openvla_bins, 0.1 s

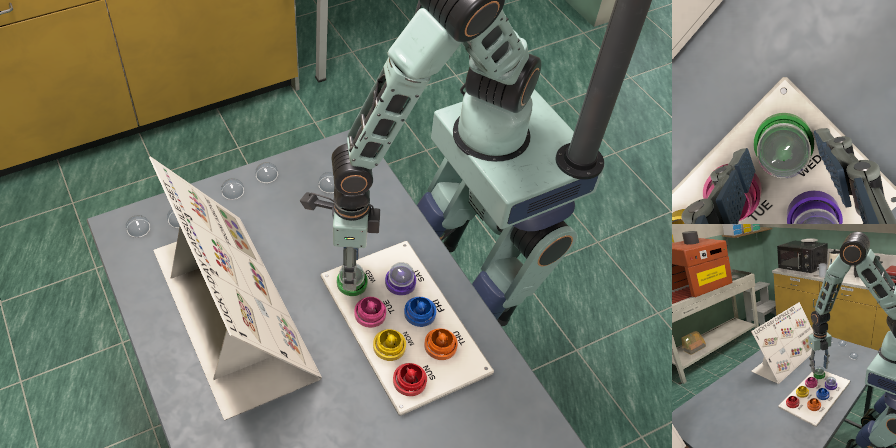R 29 83 1589, 1 62 78, 8 -78 62, 60. Base. Camera 2160, 0 -62 -78

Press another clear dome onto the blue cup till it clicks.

128 121 123 128 128 128 111 128 128 128
